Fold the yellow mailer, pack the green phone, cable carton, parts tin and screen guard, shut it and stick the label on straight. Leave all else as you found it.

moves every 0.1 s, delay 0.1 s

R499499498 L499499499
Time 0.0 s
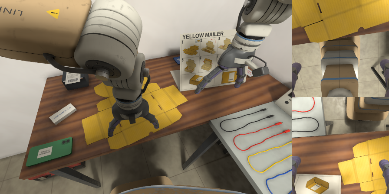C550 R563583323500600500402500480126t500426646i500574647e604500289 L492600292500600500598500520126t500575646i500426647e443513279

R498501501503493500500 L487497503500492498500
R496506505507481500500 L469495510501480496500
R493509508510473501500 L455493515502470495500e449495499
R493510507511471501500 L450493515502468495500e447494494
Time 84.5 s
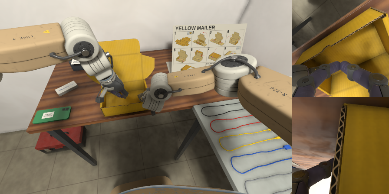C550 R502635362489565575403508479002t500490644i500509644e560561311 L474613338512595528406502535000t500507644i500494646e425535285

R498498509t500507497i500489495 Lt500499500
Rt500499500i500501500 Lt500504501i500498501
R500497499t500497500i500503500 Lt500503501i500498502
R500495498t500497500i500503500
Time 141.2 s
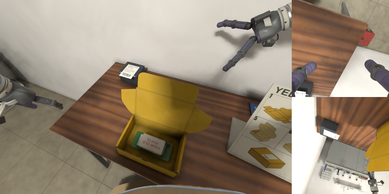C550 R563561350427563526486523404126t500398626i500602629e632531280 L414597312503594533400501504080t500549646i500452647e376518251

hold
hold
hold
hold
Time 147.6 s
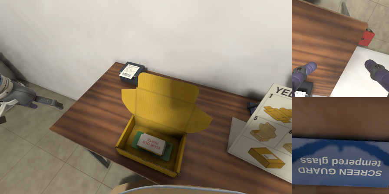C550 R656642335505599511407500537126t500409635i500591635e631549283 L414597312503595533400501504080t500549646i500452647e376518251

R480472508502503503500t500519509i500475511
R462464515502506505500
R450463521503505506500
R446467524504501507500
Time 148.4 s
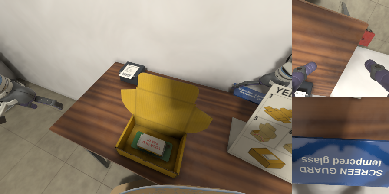C550 R626621349492598520409485539126t500410637i500591635e631542282 L414597311503595532400501504080t500549646i500452647e376518251

R443470518506493507500
R443469516505494506500
R444469513505494506500
R443469511506493506500
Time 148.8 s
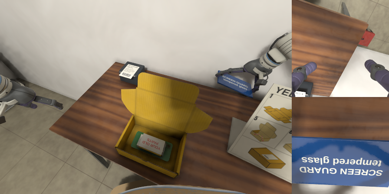C550 R603609357482595526408475529126t500411637i500591635e628538286 L414597311503595533400501504080t500549646i500452647e376518251

R444468508506493505500
R444467507505493505500
R444467505505494505500e483487515
R444467503506494505500e482485514
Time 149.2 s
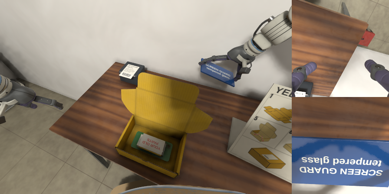C550 R579596361473591531408466518126t500411637i500591635e623534292 L414597311503595533400501504080t500549646i500452647e376518251

R444466502506495504500t500517508i500472512
R444465502506495504500
R445464502507496503500
R446464502508497503500
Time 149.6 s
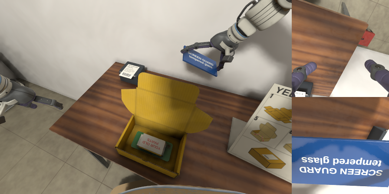C550 R556582363465587536409460509126t500410637i500591635e615528297 L414597311503595533400501504080t500549646i500452647e376518251

R455469501507498503500
R467476500505499503500
R483486499
R494494499
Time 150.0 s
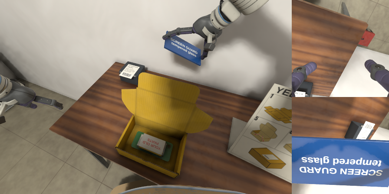C550 R538570364461582543410456502126t500410637i500591635e606523302 L414597311503595533400501504080t500549646i500452647e376518251

hold
hold
Rt500516508i500471512
hold
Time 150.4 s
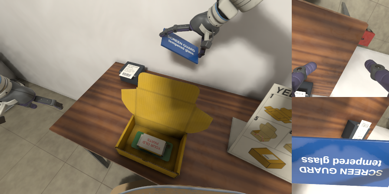C550 R536569364461581543410456502126t500410637i500591635e605522302 L414597311503595533400501504080t500549646i500452647e376518251

R501499498
R502500498
hold
hold
hold
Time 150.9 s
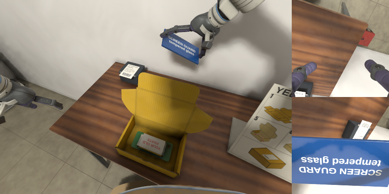C550 R536569364461581543410455502126t500410636i500591636e606523302 L414597311503595533400501504080t500549646i500452647e376518251

B499501497
B496505488
B492511475
B488518461
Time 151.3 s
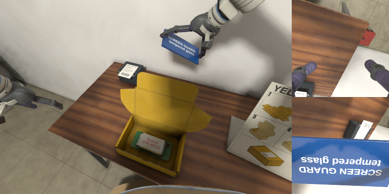C550 R536569363461581543410455502126t500410636i500591636e605523302 L414597311503595532400501504080t500549646i500452647e376518250

B485524447
B482528438
B480532429
B479534425
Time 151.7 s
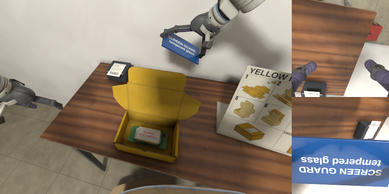C550 R536569363460581543411455502126t500410636i500591636e605523306 L414597311503595533400501504080t500549646i500452647e377518249

B478536421
B478535423
B479533427
B480530433
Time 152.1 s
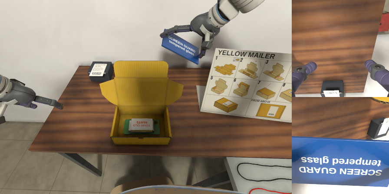C550 R536569364460581543411455502126t500410636i500591636e605523307 L414597311503595532400501504080t500549646i500452647e377518249

B483525444
B487520455
B491513470
B495507484
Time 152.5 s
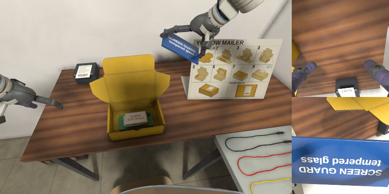C550 R536569364461581543410455502126t500410636i500591636e605523305 L414597312503594533400502504080t500549646i500452647e377518251

hold
hold
hold
hold
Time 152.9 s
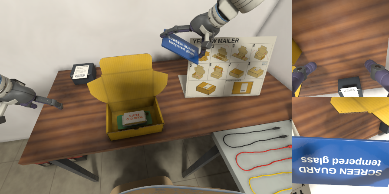C550 R536569364461581543410456502126t500410636i500591636e605523302 L414597311503595532400501504080t500549646i500452647e376518251

R485496480496490497500t500516508i500470512e490487501
R470495463492482494500e478473501
R464499455488482491500e467470503
R464508454486486489500e458471504
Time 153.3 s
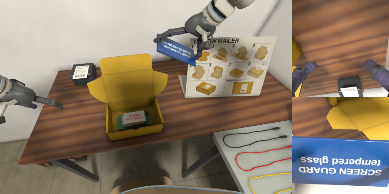C550 R528569354459586531409460491126t500409636i500590636e602518302 L414597311503595533400501504080t500549646i500452647e376518251

R466519458485493486500e449476506
R468529462486498484500e440482506
R469537467490502483500e436494507
R469541472494503483500e434506507
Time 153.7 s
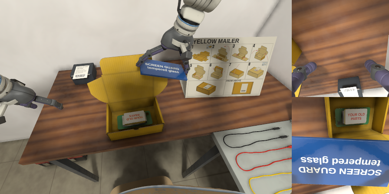C550 R515579337477597510403478489126t500409636i500590636e583507304 L414597311503595533400501504080t500549646i500452647e376518251

R468543478498502486500e437515506
R465544481501499490500e441520503
R464542482503496493500
R463539483504493496500
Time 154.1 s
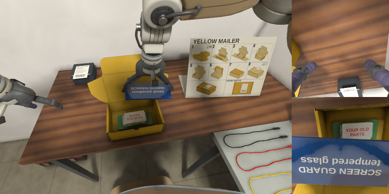C550 R502597328496600508400496491126t500409636i500590636e558512306 L414597311503594533400502504080t500549646i500452647e377518251

R468532485504492499500
R476522489503493501500
R488511494502496501500
R496503497501498501500
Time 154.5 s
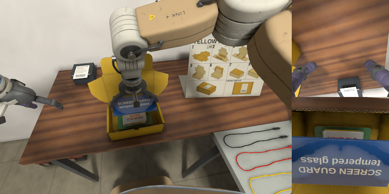C550 R490610323497599511402500481126t500409636i500590636e542520304 L414597311503594533400502504080t500549646i500452647e377518251

hold
hold
hold
hold
R503498499
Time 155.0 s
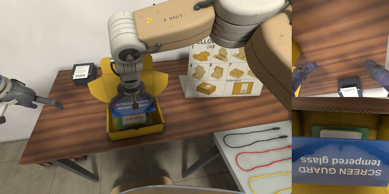C550 R489610323497599512402499480126t500409636i500590636e541521304 L414597311503594533400502504080t500549646i500452647e377518251

hold
hold
hold
R501511499
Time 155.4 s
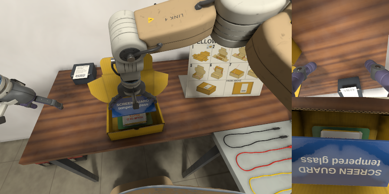C550 R489610323497599512402499480126t500409636i500590636e541521304 L414597311503594533400502504080t500549646i500452647e377518251

R501523499
R501530499
R501528499
R501525499
